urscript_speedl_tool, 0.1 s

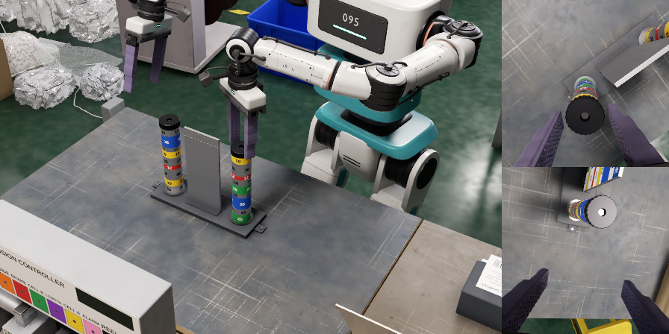R -263 887 1476, -18 96 -19, -46 -26 -85, 100. L -14 946 1295, -1 100 0, -50 0 87, 61. Base. Camera 1187, 0 62 79, 100 -1 0

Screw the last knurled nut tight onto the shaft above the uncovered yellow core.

speedl(in_tool([0.000, 0.000, 0.000, 0.00, 0.00, 0.00]), a=5) # right
rq_move(56) # right
speedl(in_tool([-0.041, -0.026, -0.106, 0.08, 0.23, -0.23]), a=5) # left
rq_move(55) # left
set_base([0.000, 0.000, 0.00])
